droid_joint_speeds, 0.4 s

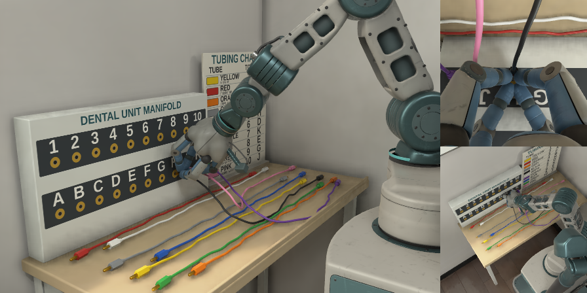R joints 73 -102 21 120 21 -1 -23, 594 -21 924, 70 -1 -71, 51 71 49, 7, tips 0 -16 156, 14 0 156, 0 10 153, -9 0 153. Torso joints 561. Camera -70 745 1212, 58 -79 -23, -81 -59 -1

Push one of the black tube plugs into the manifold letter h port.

[-0.04, 0.08, 0.04, -0.08, -0.03, 0.02, -0.04, 1.00, 0.000, 0.000, 0.000, 0.000, 0.000, 0.000, 0.000, 0.000, 0.000, 0.000, 0.000, 0.000, 0.000]
